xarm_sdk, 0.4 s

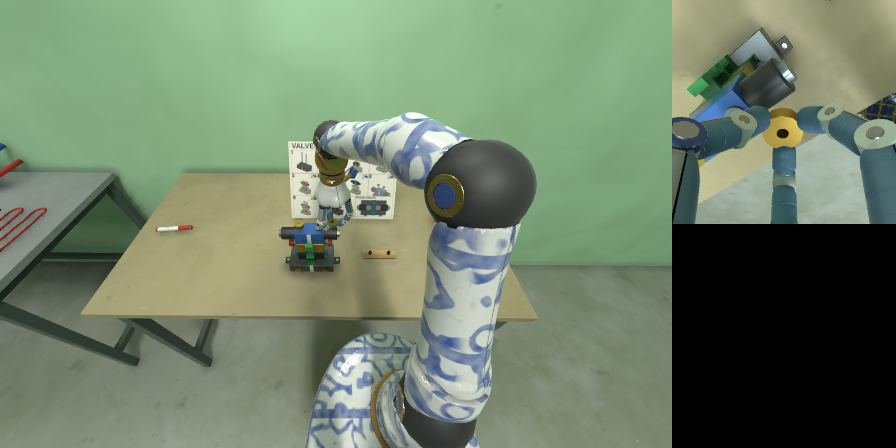R 482 162 228, 0 0 -100, -92 -38 0, 22, tips 0 -19 146, 16 10 146, -16 10 146. Base. Head 0 48. Camera 18 153 732, 67 0 -74, 0 -100 0
arm.set_servo_cartesian([481.7, 161.9, 227.9, -179.9, -0.3, -67.6])
arm.set_gripper_position(130)
arm.move_thumb(0.0, -19.2, 145.7)
arm.move_index(15.9, 9.6, 146.2)
arm.move_middle(-16.2, 9.6, 146.2)
base.move(0.0, 0.0, 0.0)
head.move(0.1, 48.1)

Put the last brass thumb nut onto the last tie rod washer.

arm.set_servo_cartesian([496.4, 202.5, 240.8, -179.8, 0.3, -46.9])
arm.set_gripper_position(41)
arm.move_thumb(0.0, -5.5, 139.0)
arm.move_index(-2.7, -0.8, 135.4)
arm.move_middle(1.5, -0.6, 136.1)
base.move(0.0, 0.1, 0.0)
